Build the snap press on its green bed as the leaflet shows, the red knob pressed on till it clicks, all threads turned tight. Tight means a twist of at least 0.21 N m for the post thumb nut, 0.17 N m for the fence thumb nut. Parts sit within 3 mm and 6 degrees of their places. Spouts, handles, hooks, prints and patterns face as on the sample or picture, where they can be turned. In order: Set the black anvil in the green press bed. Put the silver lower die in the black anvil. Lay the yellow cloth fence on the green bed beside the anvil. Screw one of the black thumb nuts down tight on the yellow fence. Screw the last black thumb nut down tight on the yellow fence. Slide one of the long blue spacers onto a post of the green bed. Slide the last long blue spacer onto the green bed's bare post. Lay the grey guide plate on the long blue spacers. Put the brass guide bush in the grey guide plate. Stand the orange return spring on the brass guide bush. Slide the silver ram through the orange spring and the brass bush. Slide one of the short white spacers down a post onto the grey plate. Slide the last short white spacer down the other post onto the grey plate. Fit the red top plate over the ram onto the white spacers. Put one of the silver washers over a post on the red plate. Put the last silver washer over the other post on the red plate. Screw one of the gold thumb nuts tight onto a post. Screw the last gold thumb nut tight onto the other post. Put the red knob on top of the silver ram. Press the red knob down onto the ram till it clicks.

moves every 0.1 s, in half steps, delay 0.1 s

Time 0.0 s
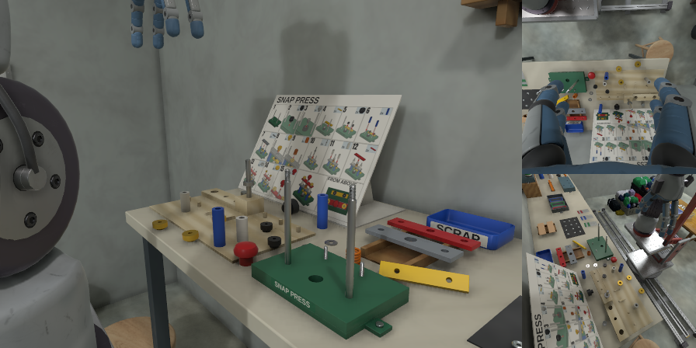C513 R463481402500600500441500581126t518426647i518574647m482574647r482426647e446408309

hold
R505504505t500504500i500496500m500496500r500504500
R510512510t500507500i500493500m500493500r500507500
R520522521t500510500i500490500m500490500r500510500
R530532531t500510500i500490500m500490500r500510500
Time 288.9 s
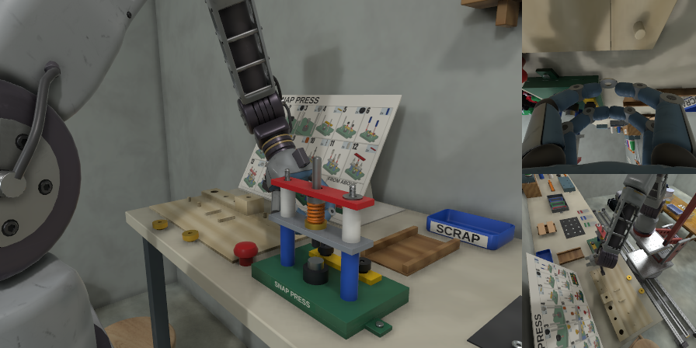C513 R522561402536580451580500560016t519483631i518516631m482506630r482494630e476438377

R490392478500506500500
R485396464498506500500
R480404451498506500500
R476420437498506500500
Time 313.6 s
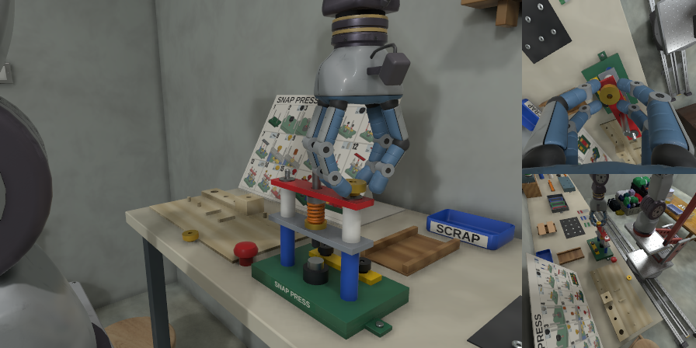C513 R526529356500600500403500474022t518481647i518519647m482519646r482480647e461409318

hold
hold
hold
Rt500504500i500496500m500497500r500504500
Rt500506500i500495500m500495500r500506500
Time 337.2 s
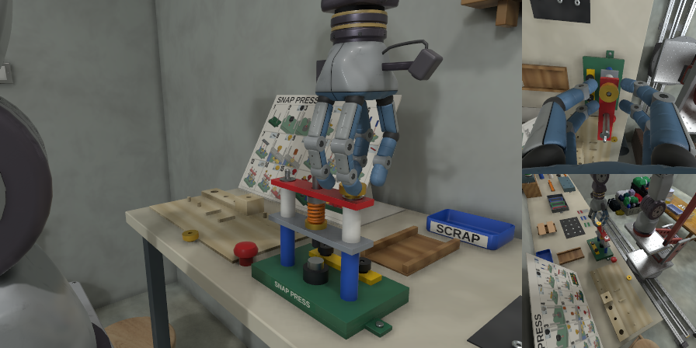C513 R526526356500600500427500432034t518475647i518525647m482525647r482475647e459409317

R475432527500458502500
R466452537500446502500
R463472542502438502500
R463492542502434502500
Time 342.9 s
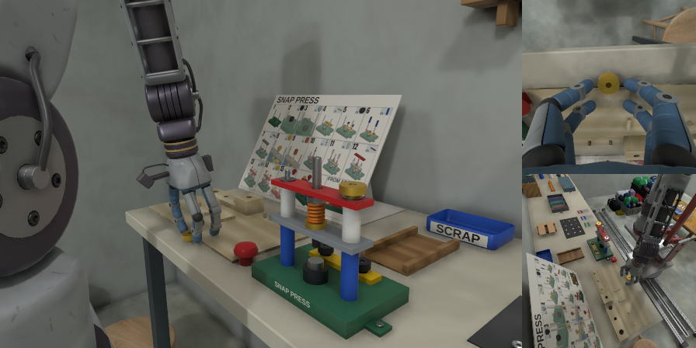C513 R467568420511599508442500581042t518471647i518529647m482529647r482471647e454425366

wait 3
R500502500t500504500i500496500m500496500r500504500
R498502498t500505500i500494500m500494500r500505500
Rt500505500r500506500
Rt500505500i500494500m500494500r500506500
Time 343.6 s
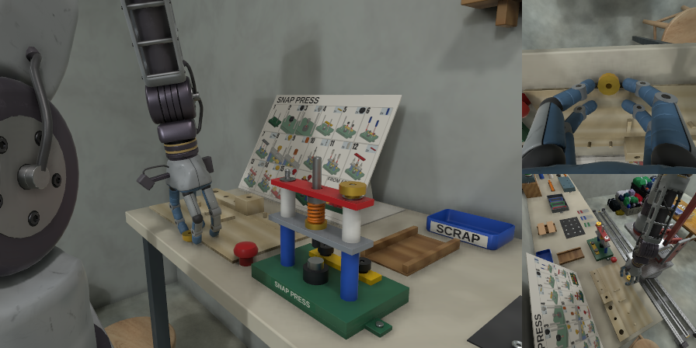C513 R467568420511599508442500581036t518474647i518526647m482526647r482474647e454425366

Rt500505500i500494500m500494500r500505500
Rt500505500i500498500m500494500r500506500
Rt500500499m500494500r500506500
Rt500500499i500500499m500494499r500506499
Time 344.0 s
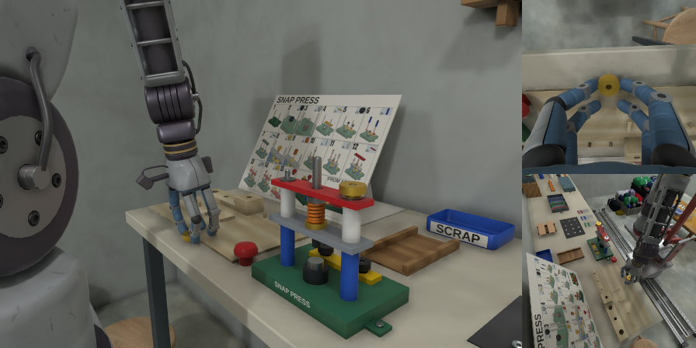C513 R467568420511599508442500581029t518478647i518523647m482520647r482479647e454425366

Rm500494499r500506499
Rm500494500r500505500
Rm500495500r500504500
Rm500495500r500504500
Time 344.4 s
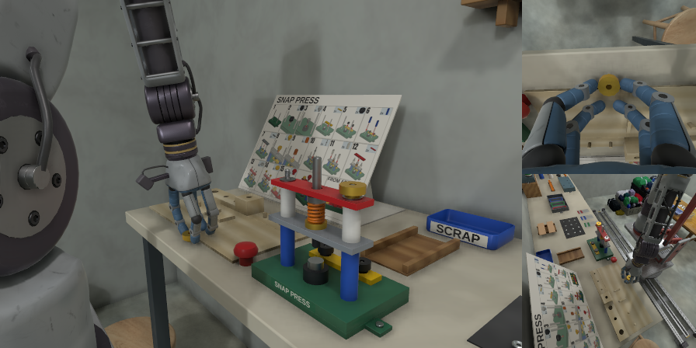C513 R467568420511599508442500581030t518477647i518523647m482513646r482487646e454425366

Rm500495500r500505500
Rm500495500
Rm500496500r500505500
Ri500498500m500498500r500501500
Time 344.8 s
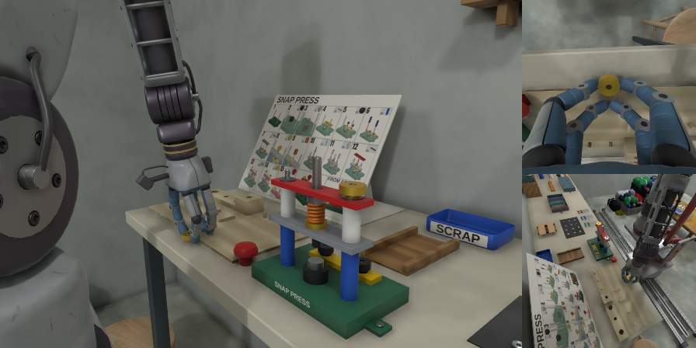C513 R467568420511599508442500581030t518477647i518523647m482507647r482492647e454425366

Rt500506498i500491497m500492496r500507496
Rt500508498i500488497m500489495r500510495
Rm500490495
hold
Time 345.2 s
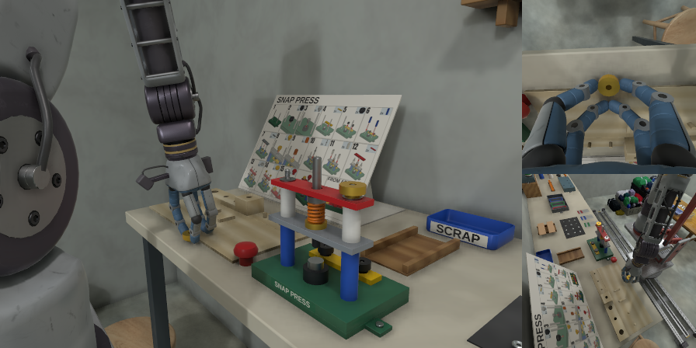C513 R467568420511599508442500581027t518478646i518522646m482505646r482493646e454425366

Rt500507498i500490497
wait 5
R500486500
R502466500500498498500
R504440497500494498500
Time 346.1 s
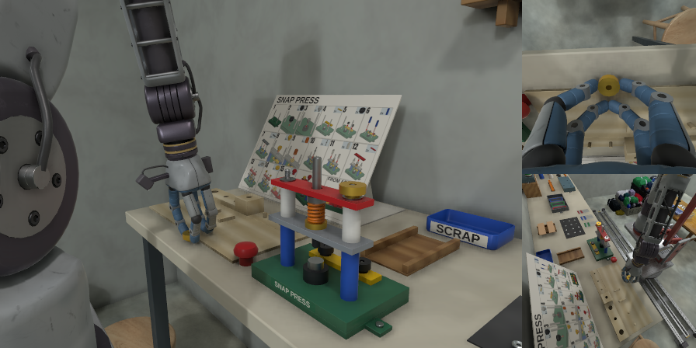C513 R467567420511599508442500581027t518479646i518522646m482505646r482493646e454424366

R509420492500486500500
R519408482500470502500t500509497i500487496m500488494r500512495
R527406472500452500500t500510497i500485495m500486493r500514494
R538416464500440500500t500512496i500483494m500484491r500516492
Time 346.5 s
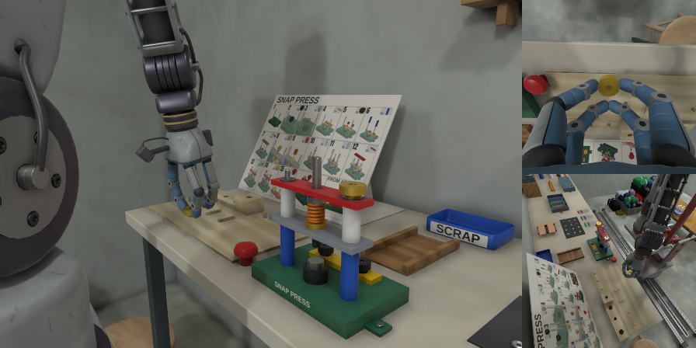C513 R469553419511599510433500575027t518479646i518521646m482505646r482493646e453418353

R543426459500434500500t500513495i500481493m500482490r500518491
R552440453498432500500t500515494i500478491m500480488r500520489
R555446449498432498500i500477491m500479488r500521488
R559456448500432500500t500515494
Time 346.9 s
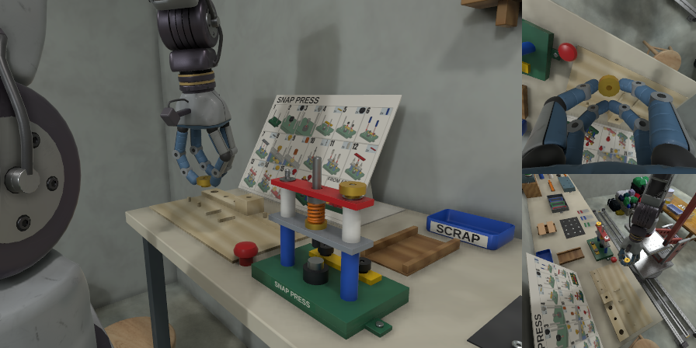C513 R477537411505599513408500540025t518480646i518521646m482504646r482494646e454411335

R559458446500432500500
R563460445500432500500
R562460443500434498500
R566462440500438498500
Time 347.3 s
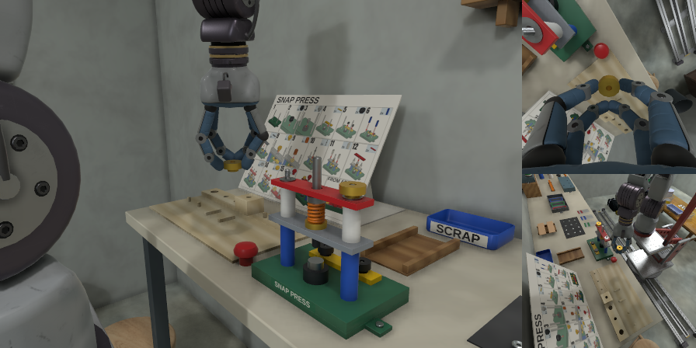C513 R489529400499599515400499494025t518480646i518521646m482504646r482494646e455409324

R568464440500446498500
R562476443500462498500
R552488453498480498500
R533504469498492500500
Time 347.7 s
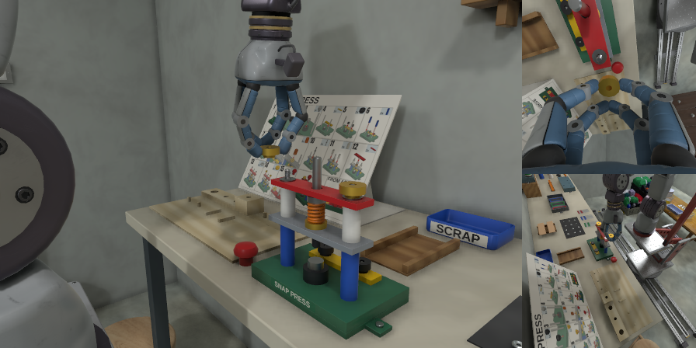C513 R502522388494599514409500459025t518480646i518521646m482504646r482494646e455408319

R517514484
R507514495
R502506500500500498500
R500500500
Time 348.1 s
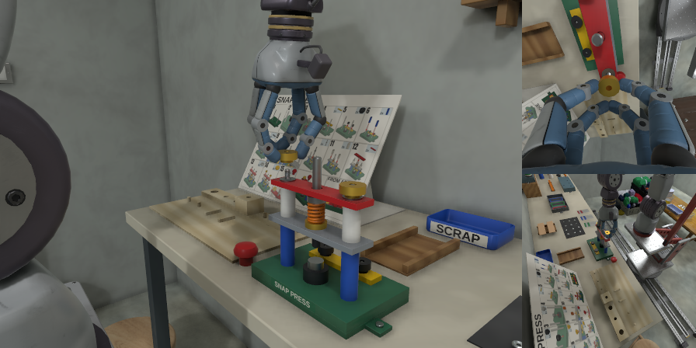C513 R507523384493599513410500456025t518480646i518521646m482504646r482494646e456409319

hold
hold
R500500500
R500504500
R500508500
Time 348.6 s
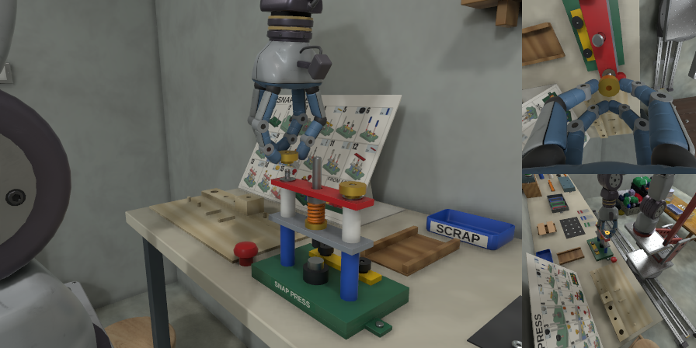C513 R507524384494599513410500456025t518480646i518521646m482504646r482494646e456409319

R502510500498500500500
R502510500
R502510500
R500512500500500498500
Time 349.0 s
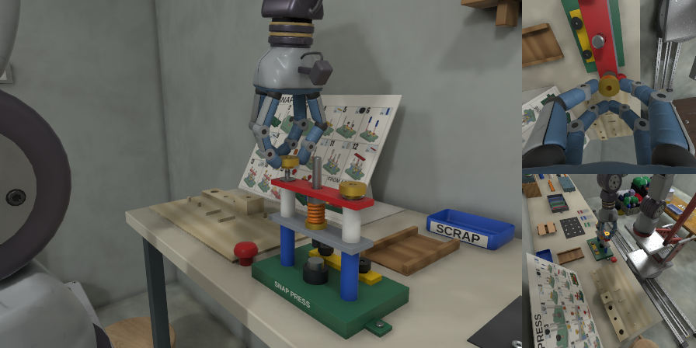C513 R507525384494599512410500456025t518480646i518521646m482504646r482494646e457409320

R500512500
R500514500
R500514500
R500512500
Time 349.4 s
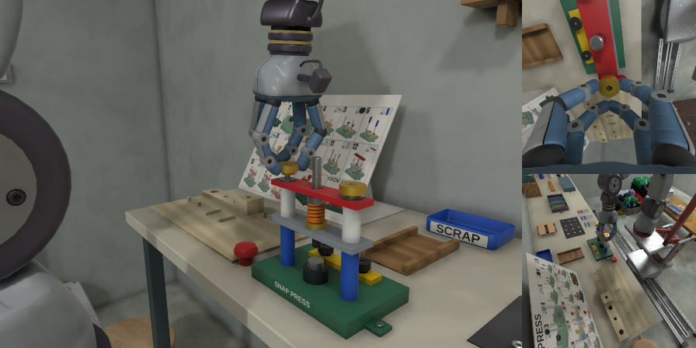C513 R507528384494599512410500456024t518480646i518521646m482504646r482494646e458409321

R500506502
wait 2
Rt500507498i500488496m500489495r500511495
Rt500501500i500499500m500499500r500501500
Rt500499500i500501500m500501500r500499500
hold
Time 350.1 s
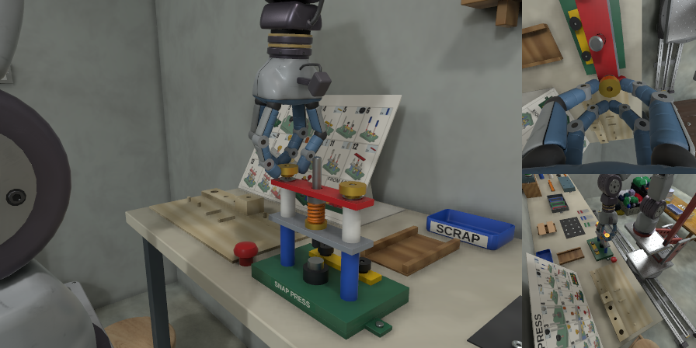C513 R507529384495599512410500456026t519480646i518522646m482505646r482493646e459409322

R500502500t500499500m500500499r500500499
Rt500499500i500500499m500501500r500499500
Rt500495500i500504500m500504500r500495500
Rt500489500i500509500m500512500r500488500
Rt500491500m500515500r500484500
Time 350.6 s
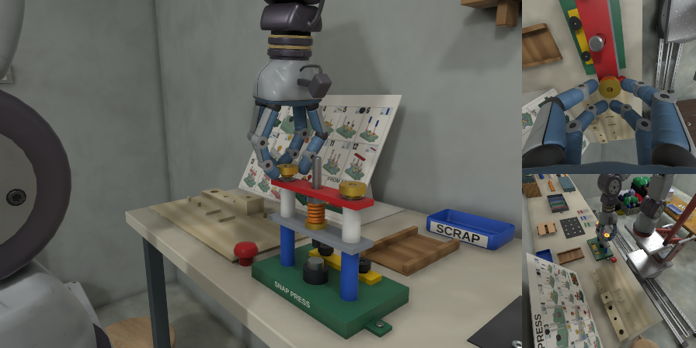C513 R507529384494599512410500456033t519476646i518526646m482509646r482490646e459409322

Rt500496500i500504500m500516500r500486500
Rt500500501i500500501r500491501
R503498495498500498500t500502501i500498501
R506498489493500497500i500497500
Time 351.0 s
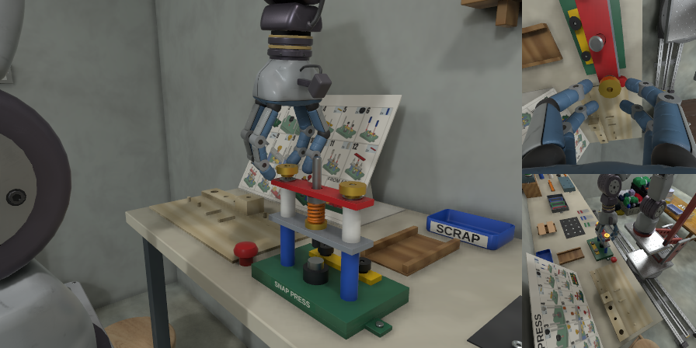C513 R507529384495599512410500456045t519470646i518531647m482525646r482475646e459409322

R507498484489500494500t500503500i500497499r500499500
R506498487486500492500i500497500
R504498491486500492500i500498500m500501500
R503500495489500494500
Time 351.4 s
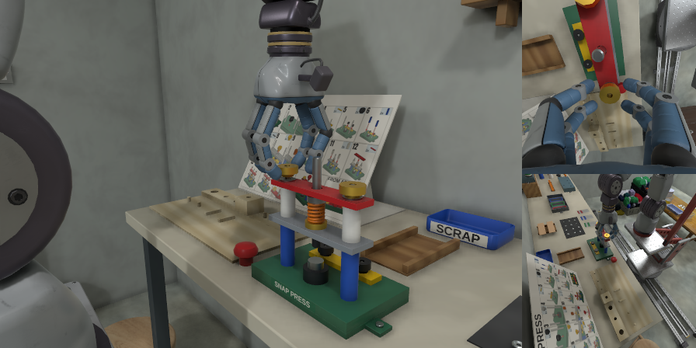C513 R509529381499600504410501456039t519473647i518528647m482526646r482473647e458409322

hold
hold
Rt500501500i500499500r500501500
Rt500505500i500495500m500496500r500505500
hold
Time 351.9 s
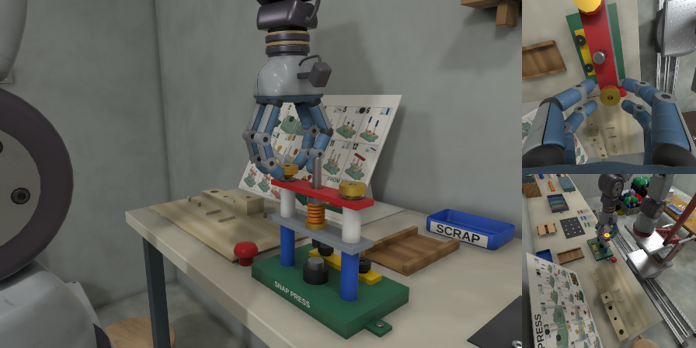C513 R509529380500600501410501456037t519473647i518527647m482527646r482474647e459409323

Rt500505500i500495500m500496500r500505500
Rt500505500i500495500m500496500r500505500
Rt500505500i500495500m500496500r500505500
Rt500505500i500495500m500496500r500505500
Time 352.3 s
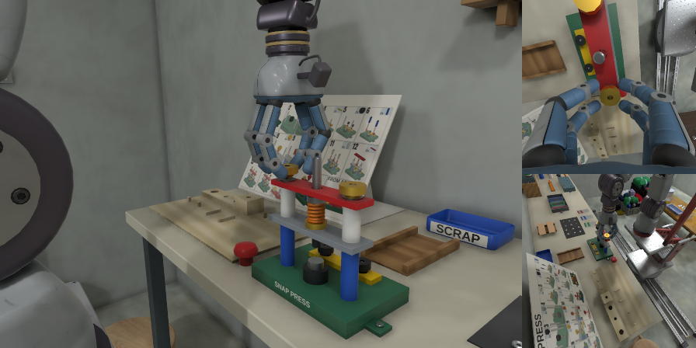C513 R509529380500600501410501456024t519480647i518521647m482522646r482480647e459409323

Rt500505500i500495500m500496500r500505500
Rt500505500i500495500m500496500r500505500
Rt500505500i500495500m500496500r500505500
Rt500505500i500495500m500496500r500505500
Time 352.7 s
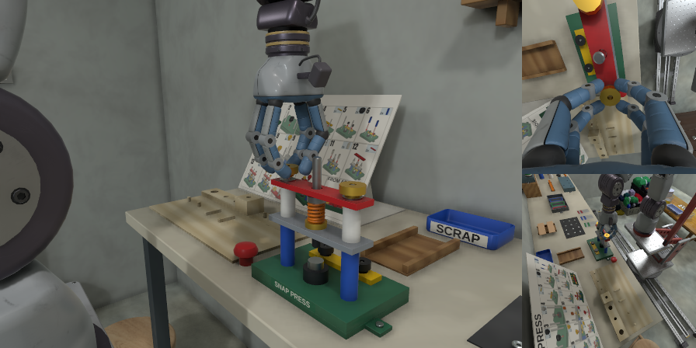C513 R509529380500600501410501456012t519487647i518515647m482518646r482486647e459409323

Rt500505500i500495500m500496500r500505500
Rt500505500i500494500m500501500r500500499
Rt500505500i500494499
Rt500505500i500493499
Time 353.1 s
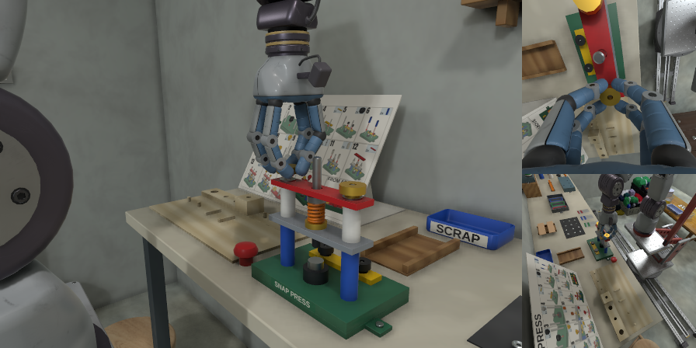C513 R509529380500600501410501456003t519492647i518511648m482516647r482488647e458409323

Rt500504498i500492497m500493498r500508498
R500500500t500508495i500485493m500485495r500516494
Rt500510494i500482491m500482493r500518493
R500500500500502500500t500510495m500484494r500517493
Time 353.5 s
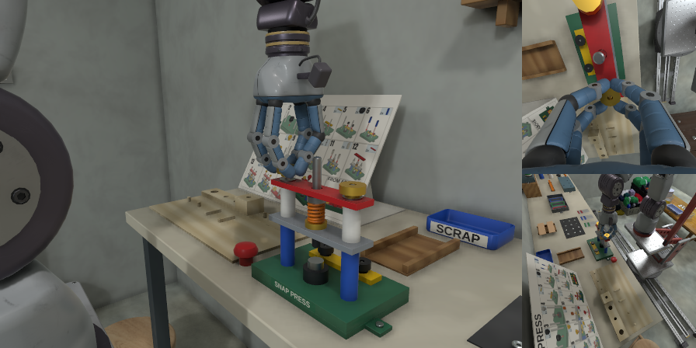C513 R509529380500600501410501456000t519496645i518508647m482513646r482490646e459409323

R500500500500524500500t499509496
R500502500500552500500
R500502500500582500500
R500502500500604500500i500484492
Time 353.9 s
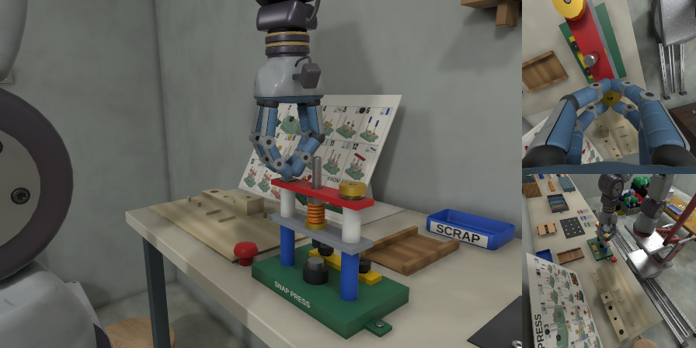C513 R509529380500600501404501471000t519497645i518507646m482512645r482492646e459409323

R500502500500618500500t499509495i500482491m500484493r500517492
R500502500500622500500t499511494i500479489m500482491r500519490
R500502500500622500500t499512493i500477487m500480490r500521489
R500502502500620500500
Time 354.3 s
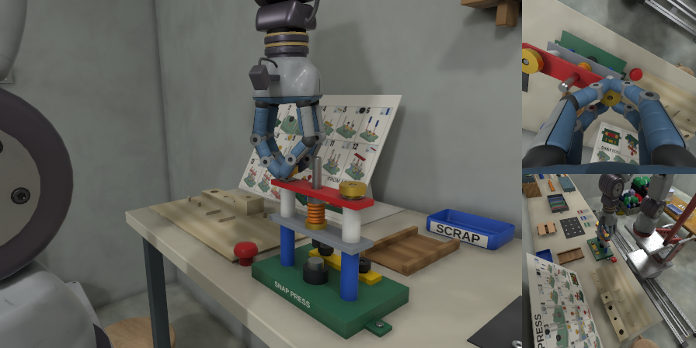C513 R509529380501600500416501554000t520498645i518506646m482511645r482492645e458409323

R502502502500620500500i500478488
R502500502502622500500m500481491
R502500502502622500500
R504500501502622500500
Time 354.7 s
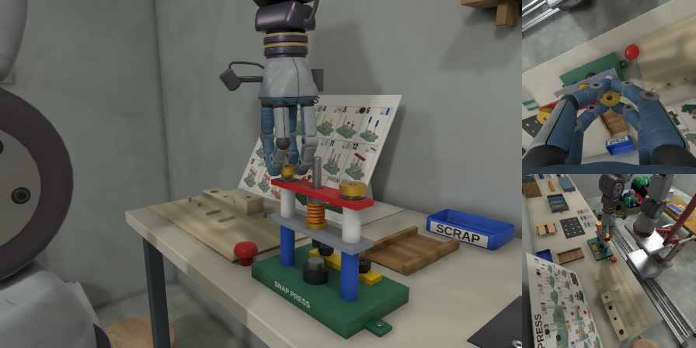C513 R508529380501600500484500599000t520498644i518506646m482510645r482493645e459409323

R504500501500620500500
R504500499500622500500
R504500499500622500500
R504500499502622500500
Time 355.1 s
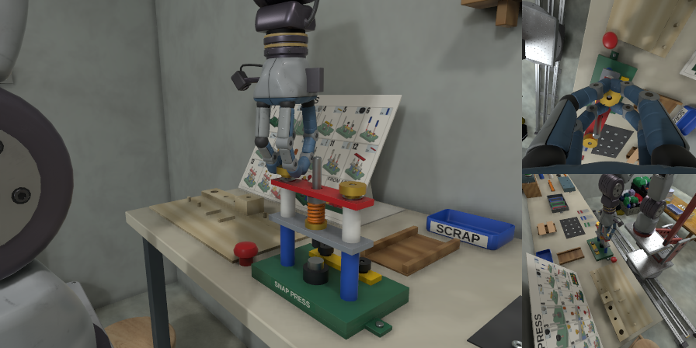C513 R508529380500600500563500578000t520498644i518506646m482509644r482493645e459409323

R504500499500620500500
R504500499500620500500
R504502497500622500500
R502500498500622498500
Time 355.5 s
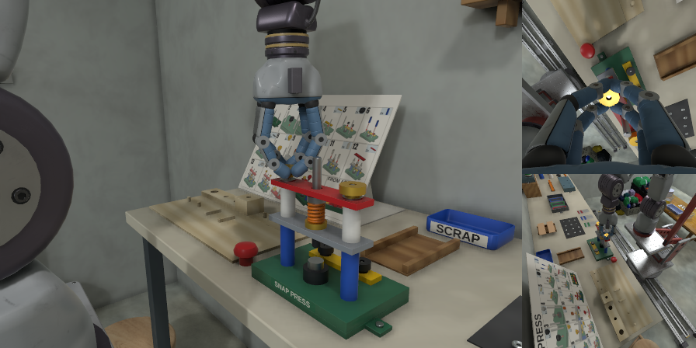C513 R509529380500600500600500506000t520498645i518505646m482508644r482492645e459409323

R502500498500622500500
R502500498500620500500
R502500498500622500500
R502500498500622500500
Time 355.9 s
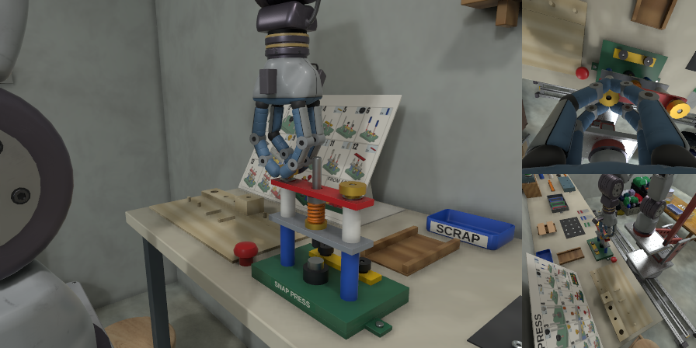C513 R509529380500600500571500430000t520498645i518505646m482508644r482492645e459409323

R502502498500622500500
R502500498500620500500
R502500500500620500500
R502502500500618500500
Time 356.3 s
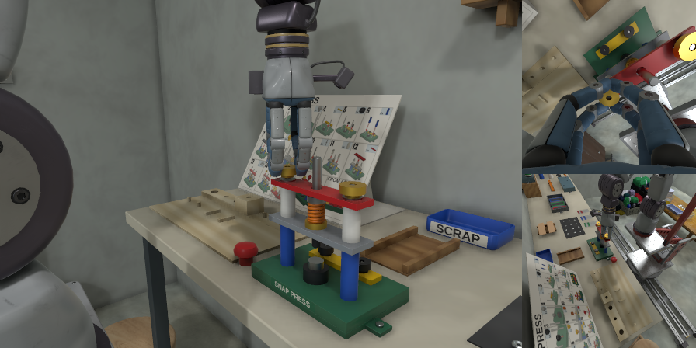C513 R509529380500600500495500400000t520498645i518505646m482508644r482492645e459409323

R502500500500584500500
R502500500500540500500
hold
hold
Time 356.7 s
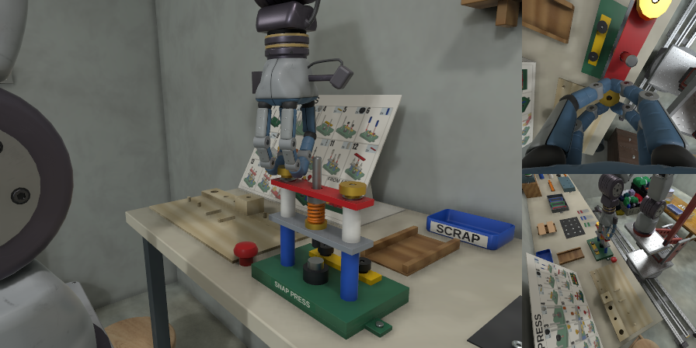C513 R509530380500600501449501414000t520498644i518505646m482509644r482493645e459409323

hold
R502498500500496500500t499507496i500485491m500488494r500515492
Rt499495500i500499497m500499499r500502498
R502496500500490500500t499485502i500511501m500508502r500491501
R502492500500468500500t499484502i500513501m500510502r500489501
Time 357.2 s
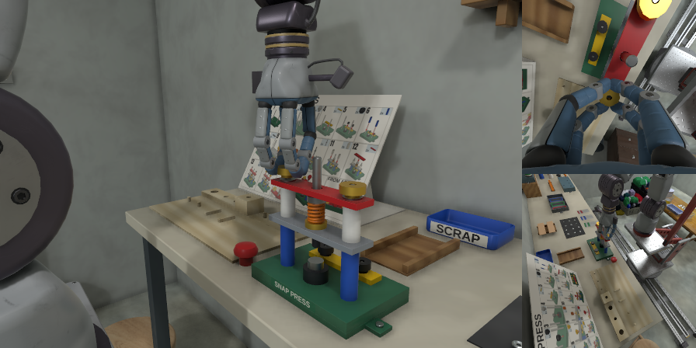C513 R509529380500600501450501413000t520497644i518507646m482509645r482492645e459409323

R502486500500442498500t498485502i500513501m500511502r500488501
R502490498500412498500t499494501m500509502r500492501
R500496500500392500500t499499500i500502500m500503500r500498500
R500500500498382500500t500502500m500499500
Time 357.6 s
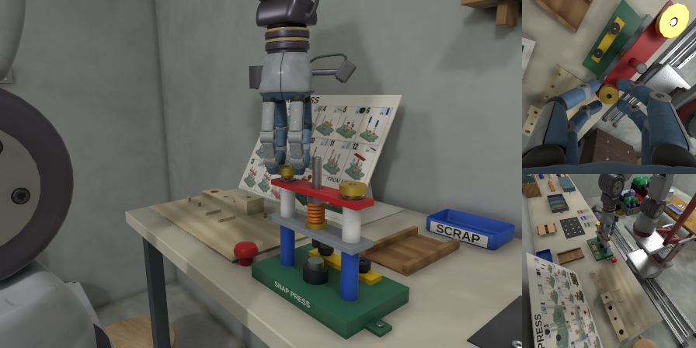C513 R509528380501600501484501401025t518479647i518520646m482520647r482480646e458409322

R500500500498382500500
R500500500500380500500i500499500r500501500
R500500500500380500500
R500500500500380500500
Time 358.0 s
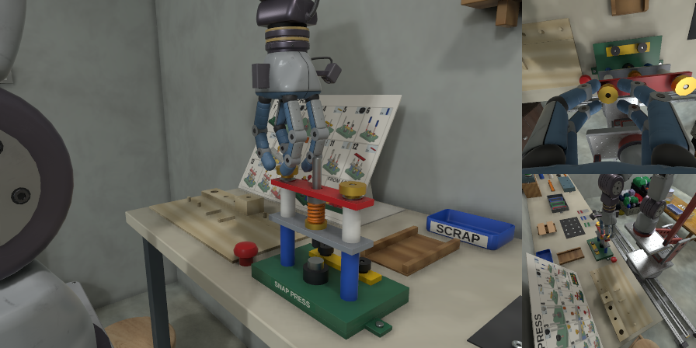C513 R509528380500600500561500421023t518481647i518520646m482520647r482480646e458409322

R500500500500380500500
R500500500500380500500
R500500500500380500500
R500500500500382500500
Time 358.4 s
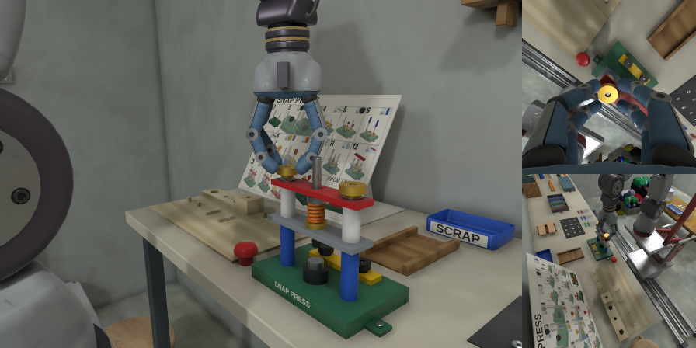C513 R509528380500600500598500481022t518481647i518519646m482519647r482481646e458409322

R500500500500382500500
R500500500500380500500
R500500500500380500500
R500500500500380500500
